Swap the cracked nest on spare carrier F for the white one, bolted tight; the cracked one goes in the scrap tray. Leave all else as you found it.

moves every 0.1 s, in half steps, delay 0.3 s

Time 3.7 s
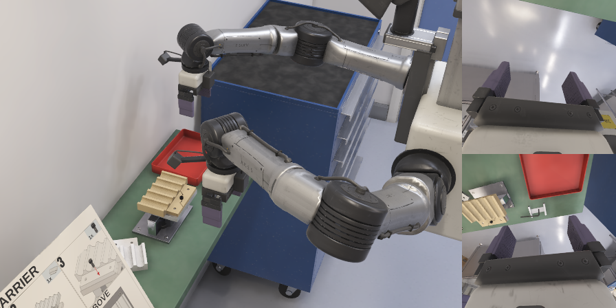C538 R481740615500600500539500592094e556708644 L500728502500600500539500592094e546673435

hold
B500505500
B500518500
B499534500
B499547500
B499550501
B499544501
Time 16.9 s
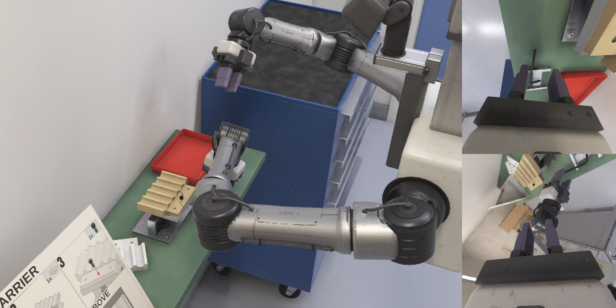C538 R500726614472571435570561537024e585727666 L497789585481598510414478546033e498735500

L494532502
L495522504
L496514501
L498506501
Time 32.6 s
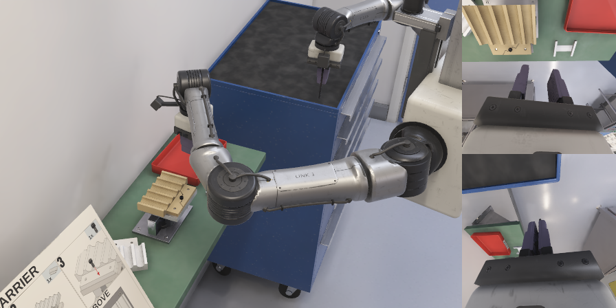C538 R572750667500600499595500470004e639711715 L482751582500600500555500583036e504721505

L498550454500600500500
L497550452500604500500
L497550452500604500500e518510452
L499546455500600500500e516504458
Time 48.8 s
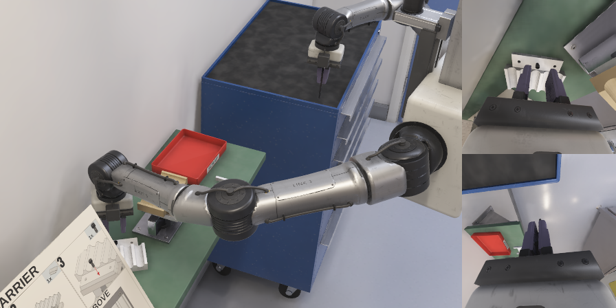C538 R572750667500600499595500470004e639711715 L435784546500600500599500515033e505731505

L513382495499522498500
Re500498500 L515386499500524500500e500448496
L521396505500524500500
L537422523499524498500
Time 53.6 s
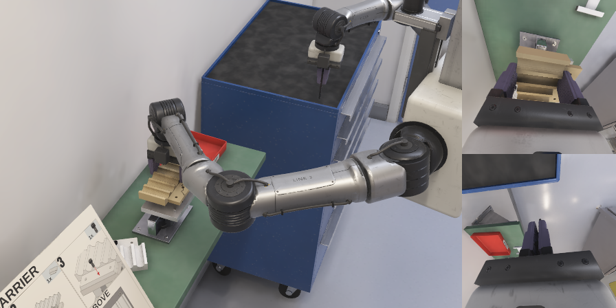C538 R572751667500600499595499470004e639711715 L466769581500600500593500463072e504728509

L519512610e504498602
L517530606499502503500
L518544603499502503500
L519554601500504500500
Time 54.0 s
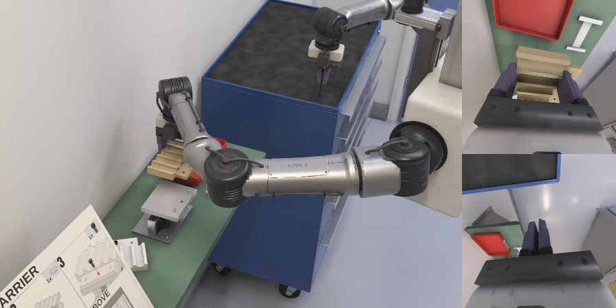C538 R572750667500600499595500470004e639711715 L470768603501600500592499462072e502728529

L517556597
L516554591
L513540572
L509528547
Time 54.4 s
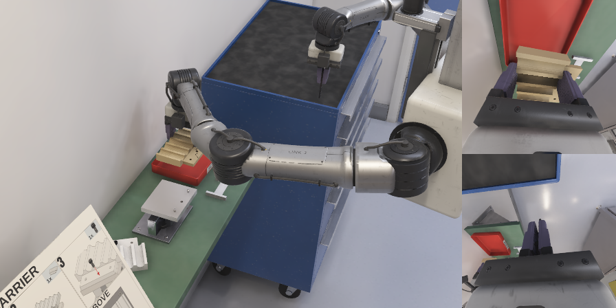C538 R572750667500600499595500470004e639711715 L474774622500600500592500461072e506731550

L502514521
hold
hold
L499498498500502500500
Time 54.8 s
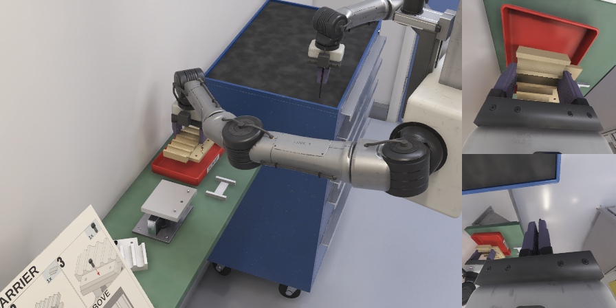C538 R572750668500600499595500470004e639711715 L477784640501600500592499460072e513734567

hold
hold
L496506500498498501500
L494518501
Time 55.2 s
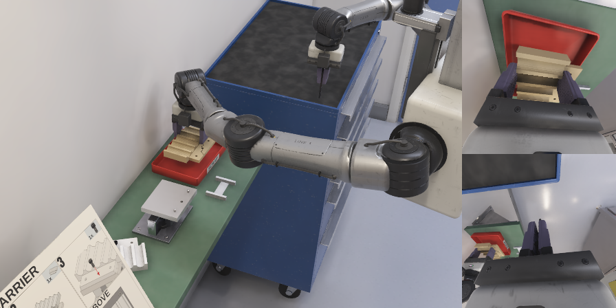C538 R572750667500600499595500470004e639711715 L477785641500600500591500459072e514734568

L496534502497500504500
L496546502
L498546501498500501500
L498538501
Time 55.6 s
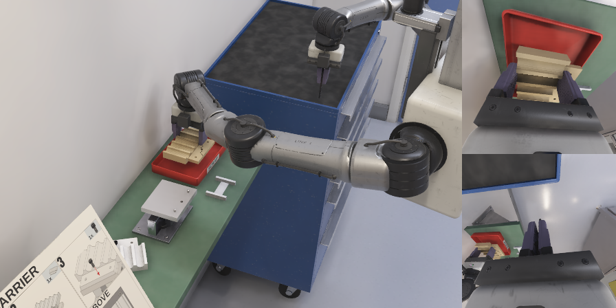C538 R572750667500600499595500470004e639711715 L476787641500600500592500460072e514735569

L498522501
L500514500500500500512
hold
hold
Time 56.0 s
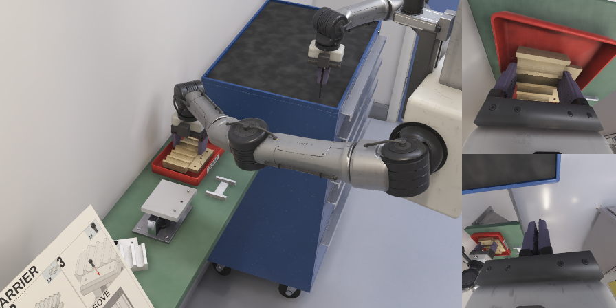C538 R572750667500600499595500470004e639711715 L476796641499600499592500460072e517739572

hold
hold
hold
hold
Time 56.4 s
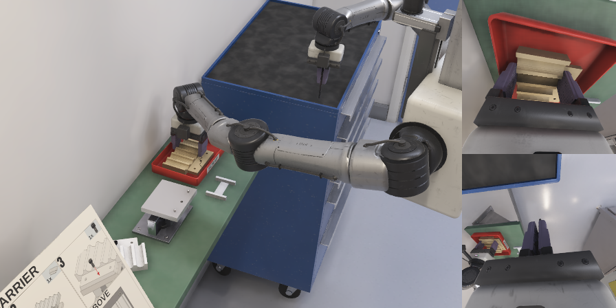C538 R572750667500600499595500470004e639711715 L476797641500600499591500459078e517740572

hold
L500492500
L499480498501498502503
L495464491501494502500e483476480
L490452476500486500500
L478450450500472500500
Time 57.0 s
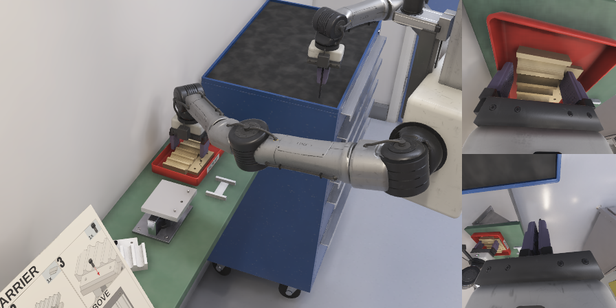C538 R572750667500600499595500470004e639711715 L476797641499600499591500460084e517740572

L470454425500458500500
L462458407502448499500
L459458402502444499500
L458460402500444500500
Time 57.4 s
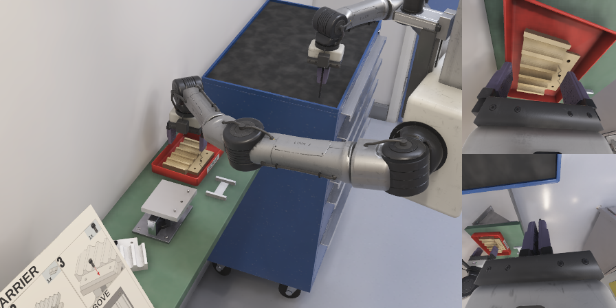C538 R572750667500600499595500470004e639711715 L474788636499600499595501469087e512735565

L459460402500444500500
L459460402500444500500e483478416
L459460400502442499500
L459462402502444499500
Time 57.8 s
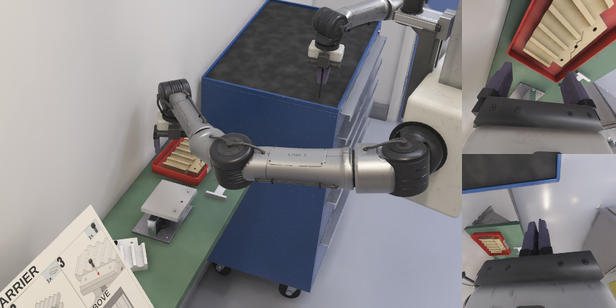C538 R572750667500600499595500470004e639711715 L467781619499600499600501503087e505733545

L458468400499442498500
L459480400499444498500
L458496398500444500500
L459512397500442500500
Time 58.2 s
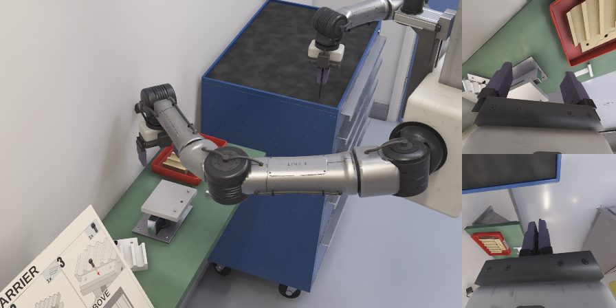C538 R572750667500600499595500470004e639711715 L457772596499600500588501547087e503729528

L459524397500442500500e506502443
L458528398500444500500
L457528396500444500500
L457528396500442500500
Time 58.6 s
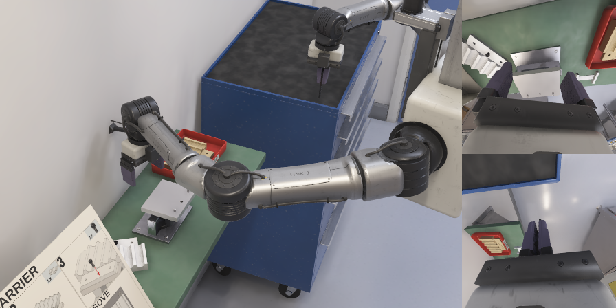C538 R572750667500600499595500470004e639711715 L450769578499600500566501575087e503729515

L458528395500442500500
L458528398501444502500
L459530402500446500500
L466532418500454500500
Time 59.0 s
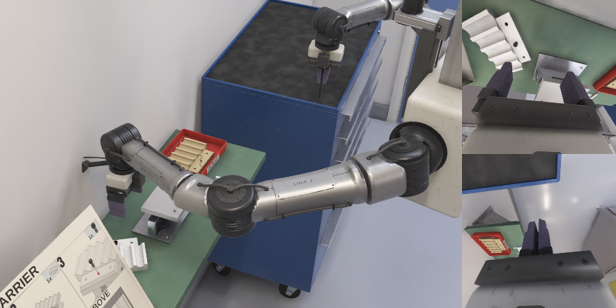C538 R572750667500600499595500470004e639711715 L441775557500600500531500595087e505730505

L475536439500466500500
L487534466498482501500
L493526488499492503500
L499514498
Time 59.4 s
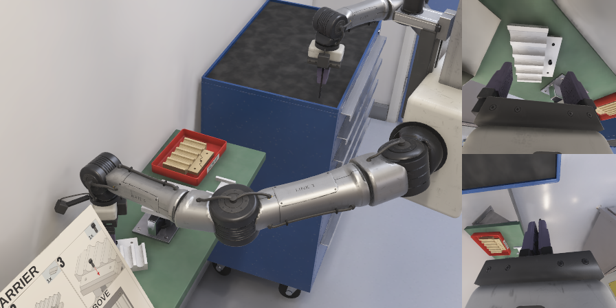C538 R572750667500600499595500470004e639711715 L432782534501600500488500599087e506732501

L500504500500500500500
hold
hold
L498508501
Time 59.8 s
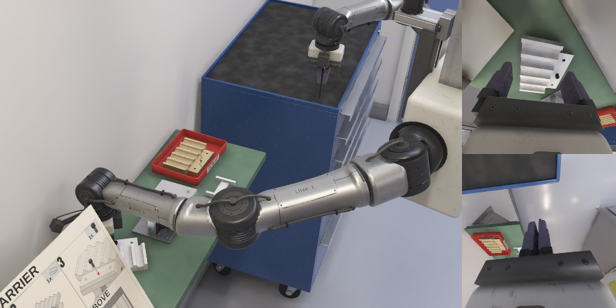C538 R572750667500600499595500470004e639711715 L430787530500600500479500598087e506734501

L500520500e497502506
L500532500e499506507
L499538498
L497538499
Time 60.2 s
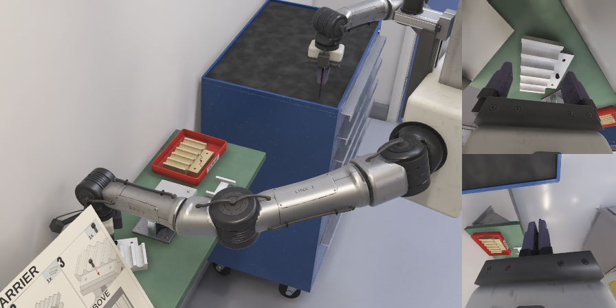C538 R572750667500600499595500470004e639711715 L430788530500600500479500598087e506735502

L498530501
L500520500
L500512500
L500506500
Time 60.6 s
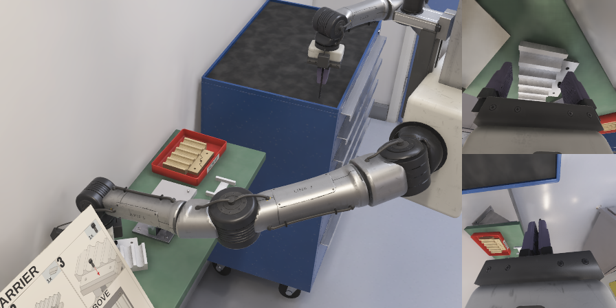C538 R572750667500600499595500470004e639711715 L430795530500600500479500598087e506737504

hold
hold
L500500500500500500471
hold
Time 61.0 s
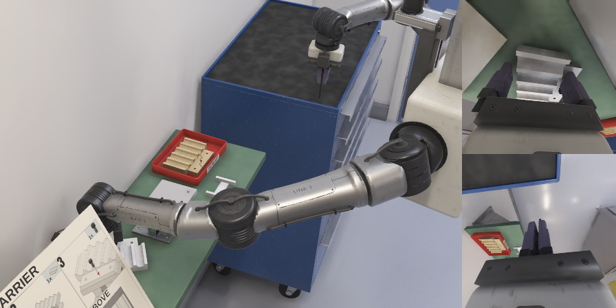C538 R572750667500600499595500470004e639711715 L430798530500600500479500598087e506738505

hold
hold
hold
hold
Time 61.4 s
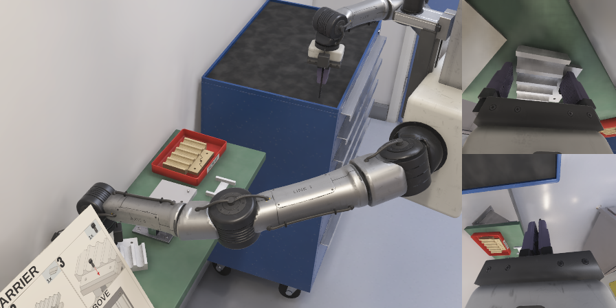C538 R572750667500600499595500470004e639711715 L430798530500600500479500598080e506738505

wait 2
L500494500
L500484500500504500500
L502464504500514500500
L506444508500530500500
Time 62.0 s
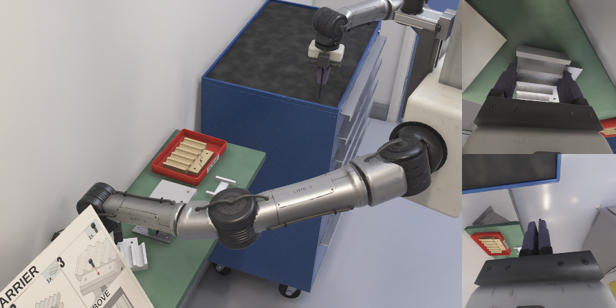C538 R572750667500600499595500470004e639711715 L430798530500600500479500598072e506738505

L511420517500554500500
L518404525502572499500
L523400531502584499500
L529410539500590500500e500460479
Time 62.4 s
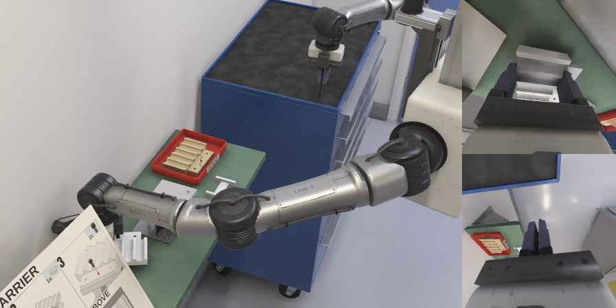C538 R572750667500600499595500470004e639711715 L431790531500600499494500600072e506736502

L542436555499592498500
L553460571499592498500
L564482584499592498500
L568492591502592499500
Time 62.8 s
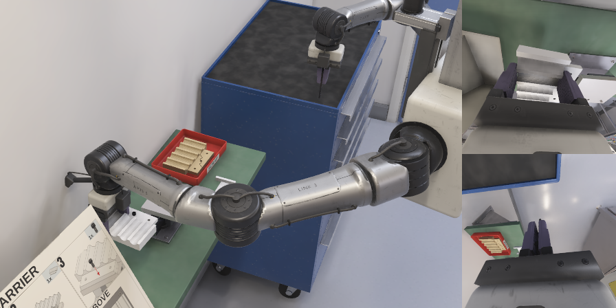C538 R572750667500600499595500470004e639711715 L436771538499600500552501585072e507728497

L571498592501592497500
L571500592499592498500e495502521
L567502589500590500500e492498527
L562504583500582500500
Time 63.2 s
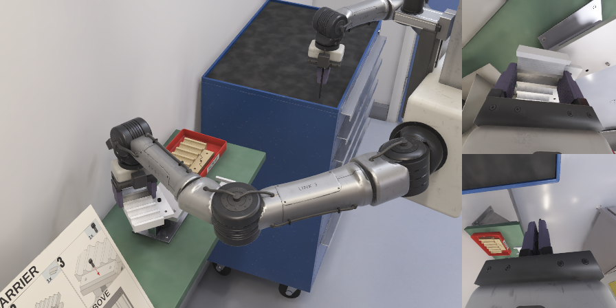C538 R572750667500600499595499470004e639711715 L449768555499600500593501536072e507727497

L546512562499562498500
L530520541499540498500
L514522518500520500500
L505518506
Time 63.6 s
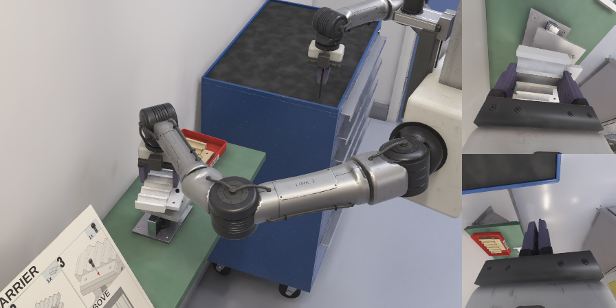C538 R572750667500600499595500470004e639711715 L463768572499600500597501475072e505728502

L500510500
hold
hold
hold
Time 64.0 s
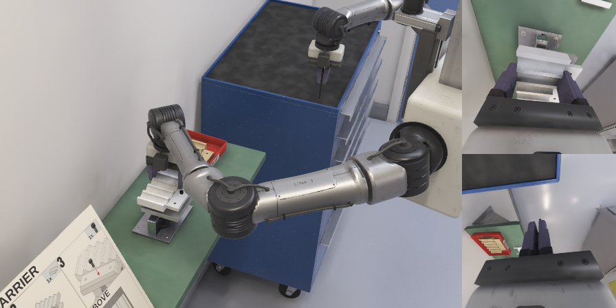C538 R572750667500600499595500470004e639711715 L465772576500600500593500463072e505730504

hold
hold
L499498498
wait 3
L498500501
L498504501
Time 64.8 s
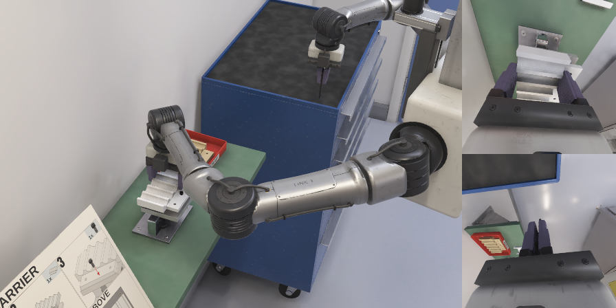C538 R572750667500600499595500470004e639711715 L465773576500600500593500463072e505730504

L498508501498500501500
L500510500
L500510500
L500506500
hold
